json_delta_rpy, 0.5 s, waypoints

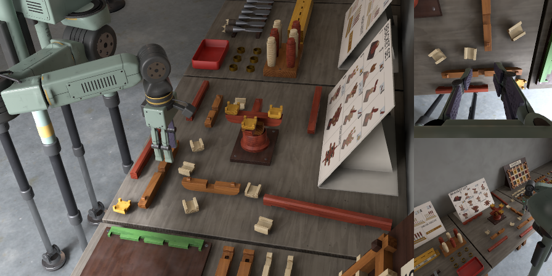R 549 -119 112, 0 0 -100, 22 -98 0, 44. Base. Camera 1242 -910 939, -46 64 -61, 84 53 -8

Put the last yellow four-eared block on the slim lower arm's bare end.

{"arm": {"position": {"x": -51.5, "y": -148.5, "z": -54.1}, "rotation": {"roll": -0.2, "pitch": 0.0, "yaw": -3.2}}}
